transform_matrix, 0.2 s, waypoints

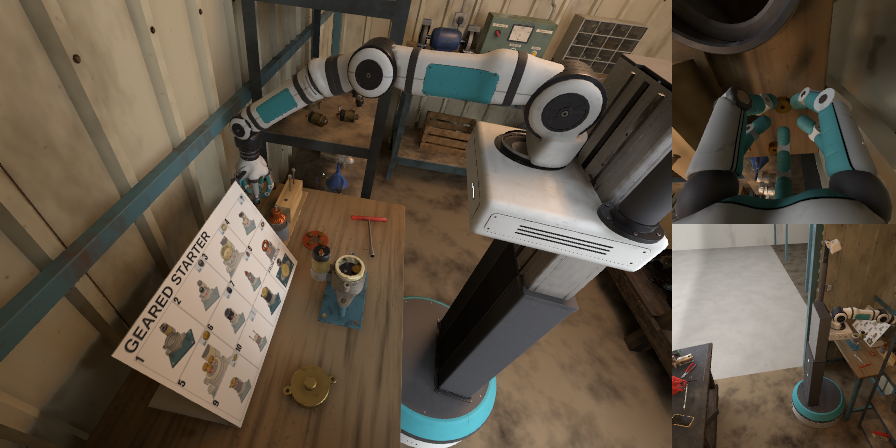R 758 -64 819, 0 0 -100, 57 -82 0, 36, tips 0 -26 147, 25 -8 147, 15 21 147, -16 21 147, -24 -8 147. Camera 325 665 1498, 14 -70 -70, -96 -27 8
matrix: 0.818 0.575 -0.001 0.758 0.574 -0.818 -0.003 -0.064 -0.003 0.002 -1.000 0.819; gripper: 0.036; thumb: 0.000 -0.026 0.147; index: 0.025 -0.008 0.147; middle: 0.015 0.021 0.147; ring: -0.016 0.021 0.147; little: -0.024 -0.008 0.147

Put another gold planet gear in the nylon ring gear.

matrix: 0.819 0.574 -0.001 0.757 0.574 -0.819 -0.004 -0.064 -0.003 0.003 -1.000 0.806; index: 0.025 -0.009 0.147; middle: 0.016 0.021 0.146
